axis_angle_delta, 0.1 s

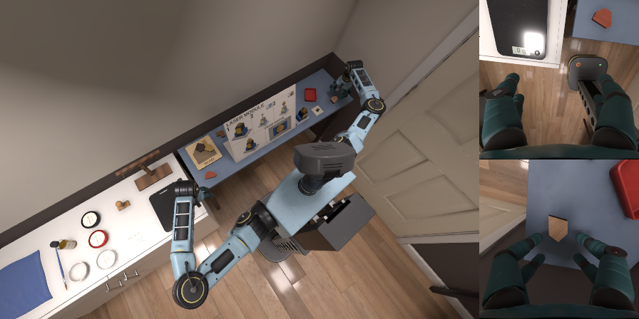R 352 -711 61, 1 -7 -100, 99 15 0, 47, tips 19 -31 131, 19 32 131, -19 31 131, -19 -31 131. L 309 335 213, 0 0 -100, 0 -100 0, 112, tips 19 66 131, 19 -66 131, -19 -66 131, -19 66 131. Base. Camera 44 306 1206, 28 -23 -93, -63 -78 0

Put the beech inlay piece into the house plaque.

right position: 0.0 0.0 -0.6; gripper: 4.6; thumb: 0.0 0.1 0.0; index: 0.0 0.0 0.0; middle: 0.0 0.0 0.0; ring: 0.0 0.0 0.0
left position: 0.0 0.0 0.0
base: 0.0 0.0 0.0
